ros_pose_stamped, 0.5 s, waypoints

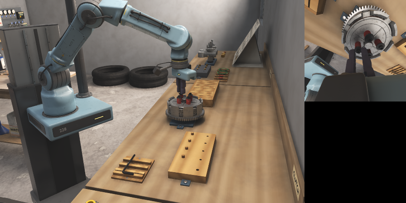R 565 299 115, -1 1 -100, 98 -18 -1, 14. Base. Camera 1305 -438 460, -73 59 -35, 64 77 -5
pose: {position: {x: 0.5652, y: 0.2987, z: 0.1145}, orientation: {x: -0.767, y: -0.642, z: 0.000, w: 0.004}}
gripper: {position: 0.0137}
base: {forward: 0.0000, left: 0.0000, turn_left: 0.000}

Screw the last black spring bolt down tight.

pose: {position: {x: 0.5678, y: 0.2920, z: 0.1148}, orientation: {x: -0.344, y: -0.939, z: -0.001, w: 0.001}}
